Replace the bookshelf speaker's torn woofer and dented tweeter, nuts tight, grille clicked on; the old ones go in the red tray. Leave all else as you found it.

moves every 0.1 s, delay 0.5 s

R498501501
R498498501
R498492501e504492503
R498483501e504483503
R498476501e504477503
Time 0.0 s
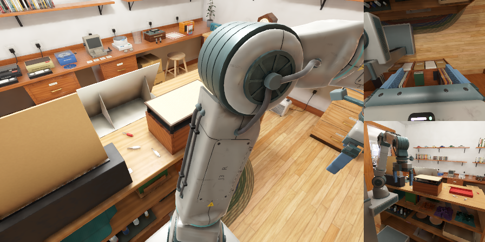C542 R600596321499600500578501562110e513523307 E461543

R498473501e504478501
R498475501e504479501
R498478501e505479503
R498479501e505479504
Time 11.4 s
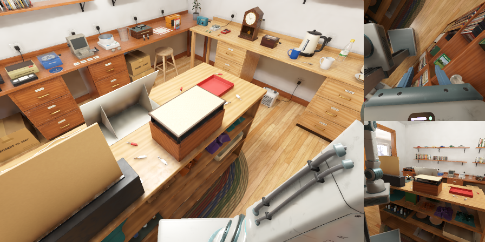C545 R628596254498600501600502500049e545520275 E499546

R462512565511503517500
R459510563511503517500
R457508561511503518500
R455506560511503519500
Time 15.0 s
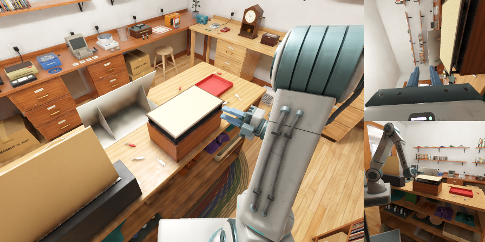C545 R531605368419501558500600500026e538530310 E499546

R499502502 B503500422
B503500416
B503500414
R496500499 B502500412
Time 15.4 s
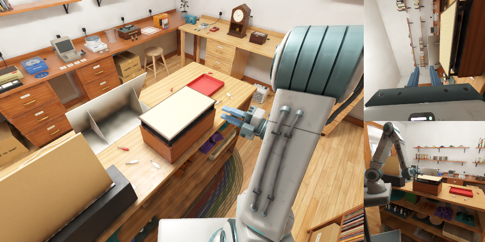C545 R531605368419501558500600499026e538530310 E499546

B502499412
B502499413
B503499416
B502499421
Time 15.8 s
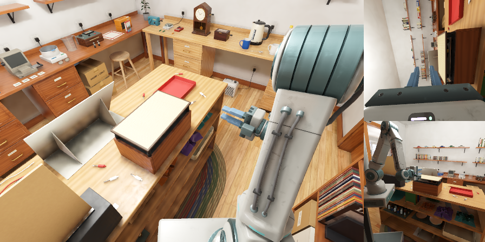C546 R531606367419500559500600499026e536529308 E499546

B502499427
B502500435
B502500444
R497501501 B502500455
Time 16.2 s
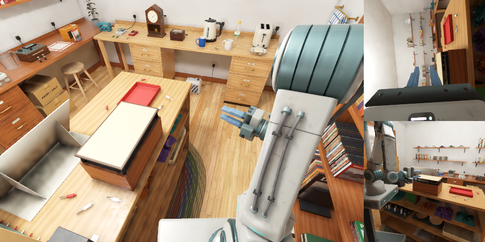C546 R531605367419500559500600499026e536529308 E499546

B502500466
B501500478
R501501501 B501500491
R504501501 B506500500
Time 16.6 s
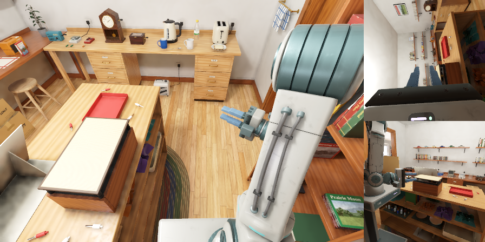C546 R531605367419500559500600499026e536529308 E499546

B517500505
B531500504
B544500501
B555500498
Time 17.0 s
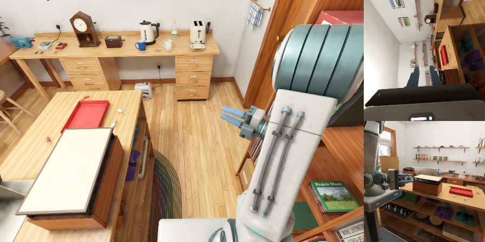C546 R532605367419501559501600500026e540529308 E499546

R498502503500499500500 B563499494
B568499495
B569499498
B567499500
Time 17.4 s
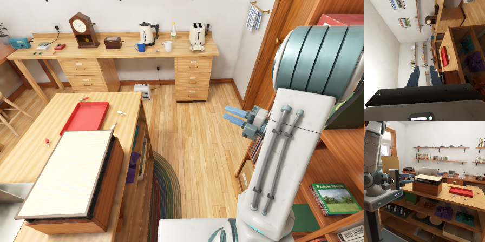C545 R535604369419500559501600500026e544529313 E499546

B563499499
B556499501
B545499502
B533500504
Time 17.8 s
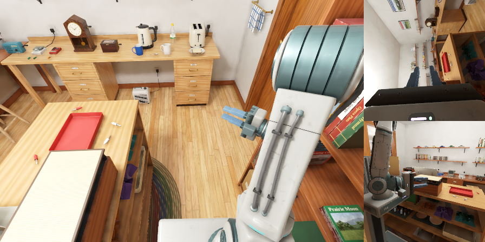C546 R532605368419500558500600500026e539529309 E499546

B519500504
hold
hold
hold
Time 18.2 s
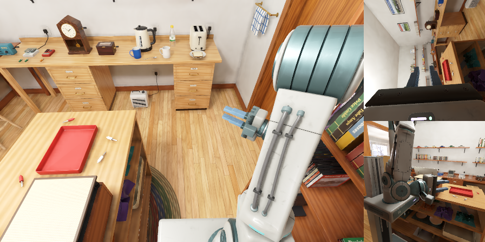C546 R534605366419501558501600499026e543529305 E499546

hold
hold
hold
hold
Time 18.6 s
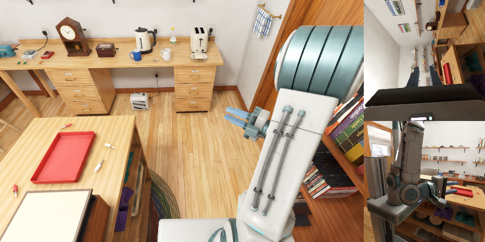C546 R535605366419500558500600500026e543529307 E499546

hold
hold
hold
E501500
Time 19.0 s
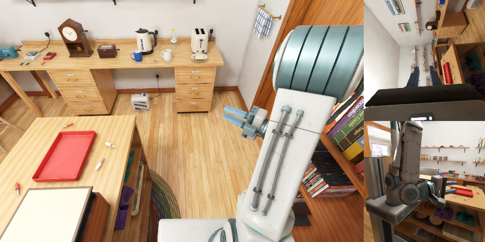C546 R533605367419500558500600500026e540529309 E499546

R501500497 E511501
E532502
R497501499 E562504
E593505
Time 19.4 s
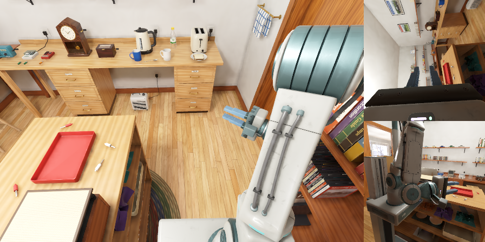C546 R534605366419501558500600499026e543529307 E499546

E622507
R499500499 E646509
E664510
E674511
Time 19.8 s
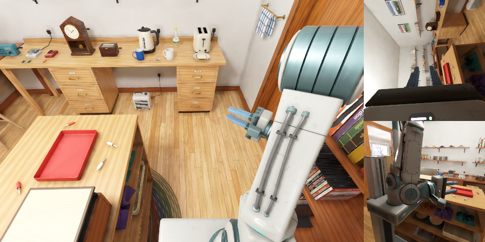C546 R539605364421500561500600500026e545529305 E501546

E676510
E670510
R498501500 E657509
E636508
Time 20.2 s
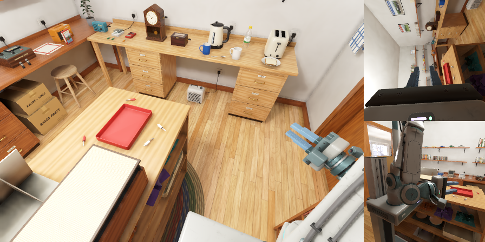C547 R590605335453500588500600500026e571529278 E525548

E609507
E577505
hold
hold
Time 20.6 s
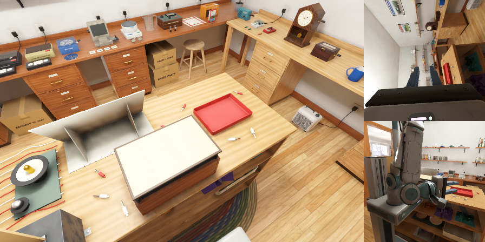C550 R633604249522500597500600500026e582528219 E566550

hold
hold
hold
hold
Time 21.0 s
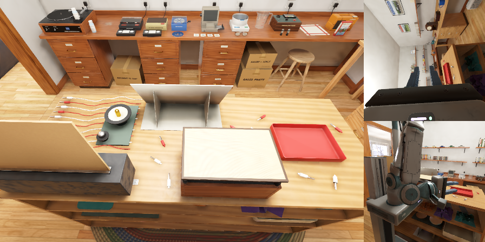C551 R623604181567500575500600500026e564528180 E595552

hold
B500500502
B503500510
B507500524
B512500541
R505502505 B516501557
B519501571
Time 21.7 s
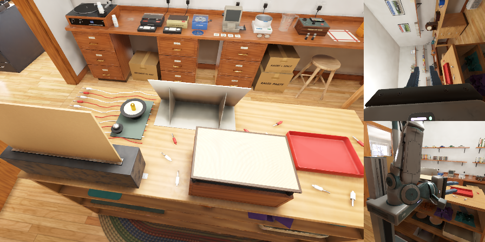C551 R619603172572500570500600500026e560528175 E599552

R505503507 B522502577
R503502507 B523502579
B524502581
B523502579
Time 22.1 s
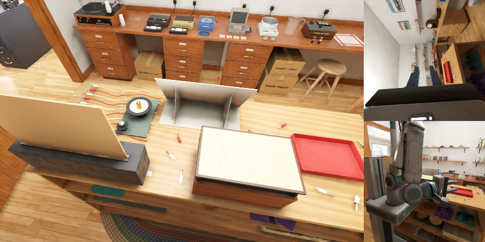C551 R621603173572500570500600500026e564528177 E599552

B522502575
R501501500 B520502567
B517501555
B513501541
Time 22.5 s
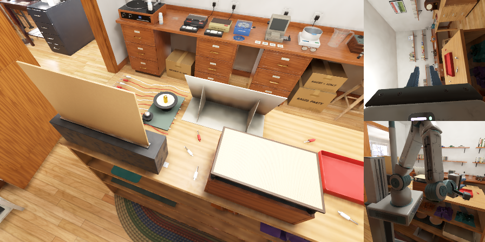C551 R621604177572500570500600500026e562528181 E599552

B508501526
R500500500 B503500513
R500501500 B500500507
B497500512
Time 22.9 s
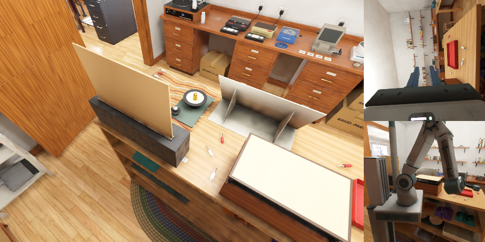C551 R622604177572500570500600500026e562528181 E599552

R501501501 B496500524
B494500536
R501500503 B493500546
R501501503 B492500554
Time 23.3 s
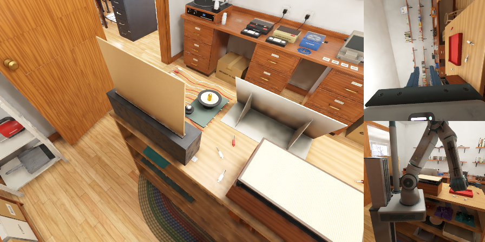C551 R621604177572500570500600500026e561528181 E599552

B491500562
B490500569
R501501502 B488500576
B487499581
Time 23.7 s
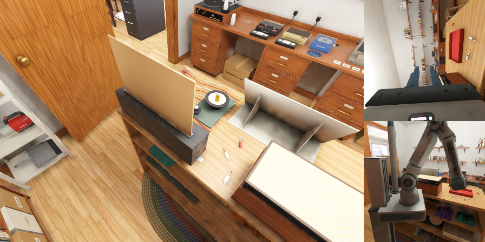C551 R621604177572500570500600500026e562528181 E599552

R501501502 B487500585
B487500589
B486500591
B485499593
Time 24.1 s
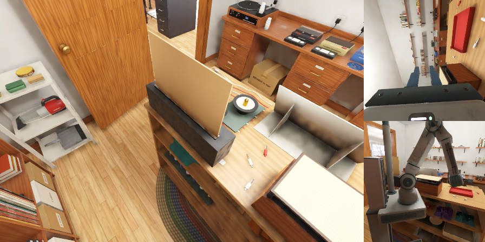C551 R621604177572500570500600500026e562528181 E599552

R501501501 B486499592
B486499590
B487499586
B487500582
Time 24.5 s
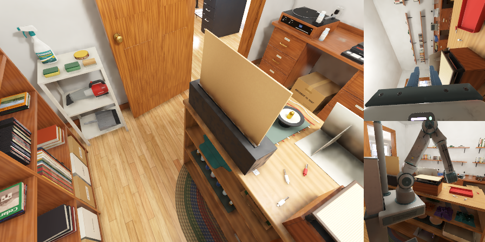C551 R622604177572500570500600500026e562528180 E599552

B488500576
B489500569
R503502497 B490500562
B491500554
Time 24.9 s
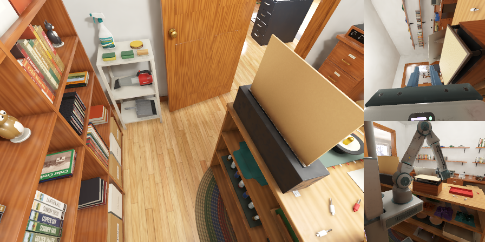C551 R622604176572500570500600500026e562528180 E599552

B493500544
B495500533
R504503496 B497500522
R501501500 B498500510
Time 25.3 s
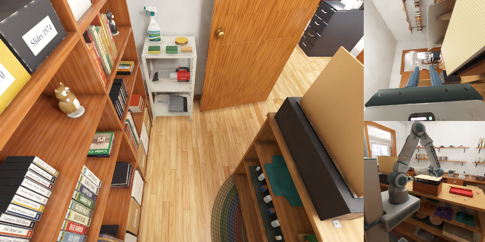C551 R623603174572500570500600500026e565528176 E599552

hold
R498500498
hold
hold
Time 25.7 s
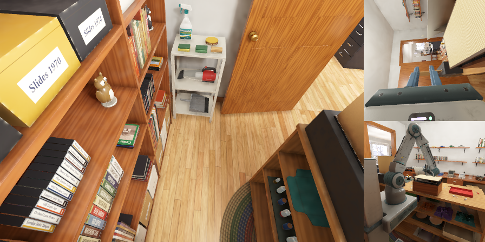C552 R624603171572500570500600500026e568529173 E599552

hold
hold
E499500
E486499
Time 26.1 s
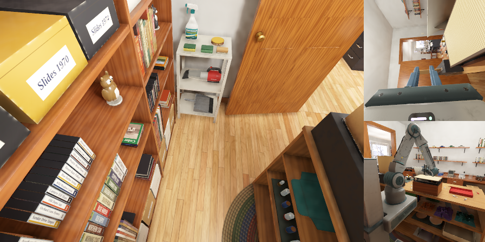C552 R623603171572500570500600500026e565528172 E599552

E463497
E433495
E402493
E373491
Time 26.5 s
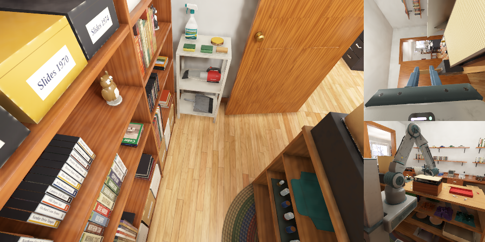C552 R623603171572500570500600500026e566528172 E599552

E350490
E333489
E325488
E323488
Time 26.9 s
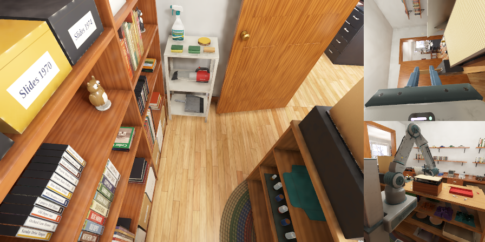C551 R629603185564500577500600500026e572529180 E593552

E330488
E343489
E364491
E391493
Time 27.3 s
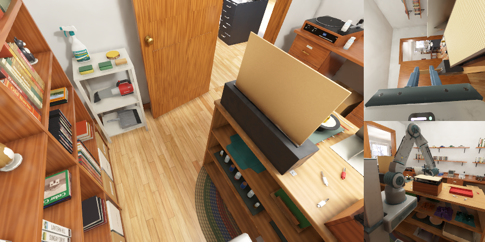C549 R635604262514500599500600500026e589529228 E561549

E423495
hold
hold
hold
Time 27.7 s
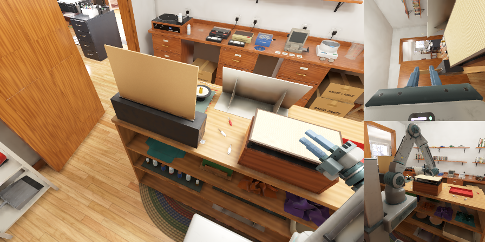C546 R583604345446500584500600500026e570530290 E521547

hold
hold
hold
hold
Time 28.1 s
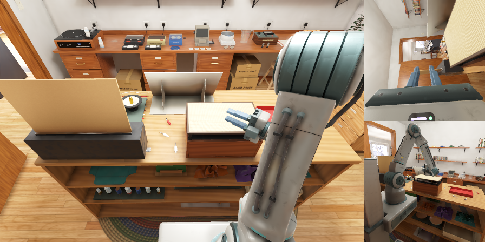C544 R534605370418500558500600500026e544531314 E499545

hold
Re507496490
Re512495487
Re514495485
Re513495486
Re512496486
hold
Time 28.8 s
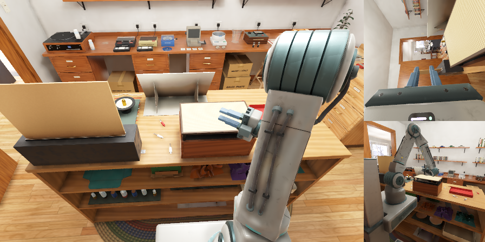C544 R531605371417500556500600500026e542531315 E497545

hold
hold
hold
R509512502500504500500
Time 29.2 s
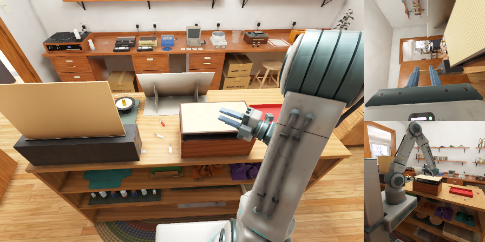C544 R531605371417500556500600500026e546530311 E497545

R519523503500508500500
R530537504500512500500
R537545504500515500500
R541551502499517500500
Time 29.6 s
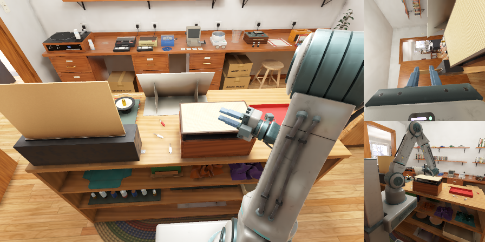C544 R531605371417500556500600500026e548529310 E497545

R541550501499517500500
R535543500500515500500
R528534499500512500500e535525509
R518524499500508500500e528515500
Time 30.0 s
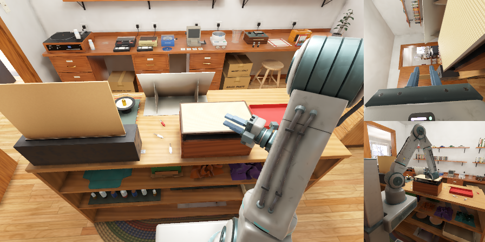C544 R539615371424500565500600500026e553533315 E497545

R512515499499505500500e518509498
R507509500
R504506502499501500500
R502504501500501500500
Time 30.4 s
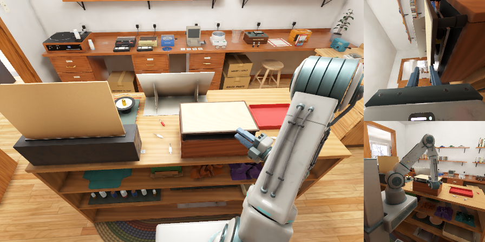C544 R554633371440500580500600500026e566547328 E497545

R502503501
hold
hold
R500502501
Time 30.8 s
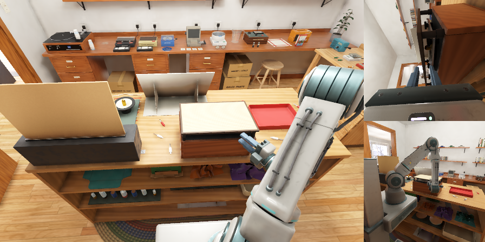C544 R558638370445500584500600499026e574552329 E497545

hold
hold
hold
hold
hold
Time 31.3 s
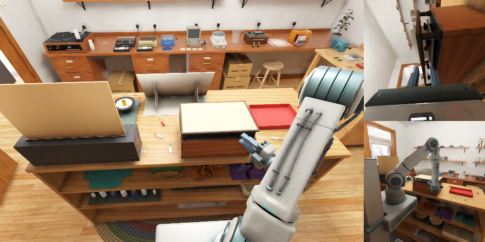C544 R559639371446500584500600500026e574553330 E497545

R502502502
R504503503
R505503503
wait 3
R492498507
R484495513
R480496519
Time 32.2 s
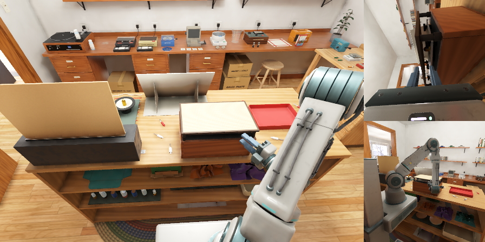C544 R560639371446500584500600500026e575553330 E497545

R483499521
R486501523
R487501523
R487501522
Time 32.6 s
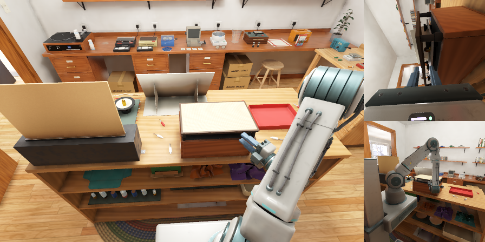C544 R558638372446500584500600500026e574553330 E497545

R489502520
R493502513500501500500
hold
hold
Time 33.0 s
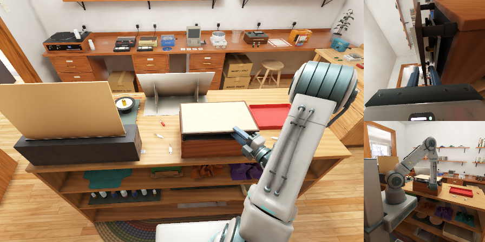C544 R551637380446500584500600500026e569551332 E497545

hold
R501502501500500500474
hold
hold
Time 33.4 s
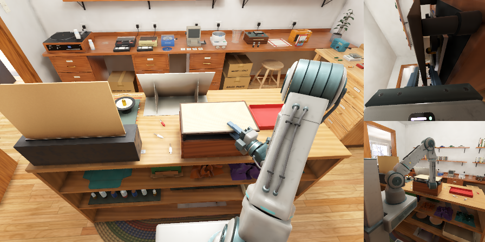C544 R547637387446500584500600500026e565551333 E497545

hold
hold
hold
R501486502
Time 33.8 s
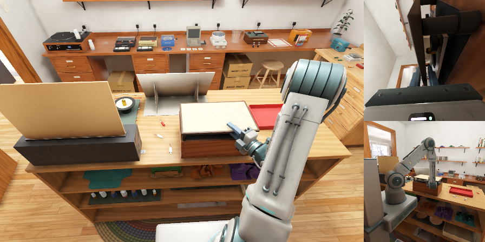C544 R547637387447500585500600500009e565551334 E497545

R502471502
R506458501497500499500
R512458500495500500500
R527465502489500500500
R542472501484500499500
R555476500479501499500
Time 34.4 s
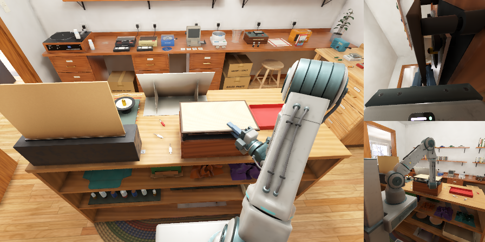C544 R547634386446500584499600499009e565551333 E497545

R562476500476501499500
R565476499474501499500
R565475499474501499500
R565476498474502499500
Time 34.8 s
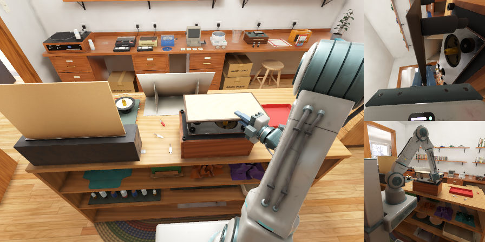C544 R554618387446510583501599488009e557535317 E497545

R563477498474502500500
R560483498475501500500
R558489498476501500500e524521526
R558494498476500499500
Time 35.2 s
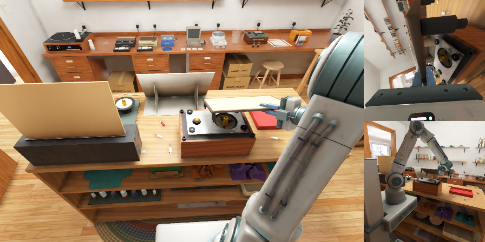C544 R578609385446539575503589455009e555529306 E497545

R559495497475500499500
R558499497476500499500
R554504497479501500500
R544511498482501500500
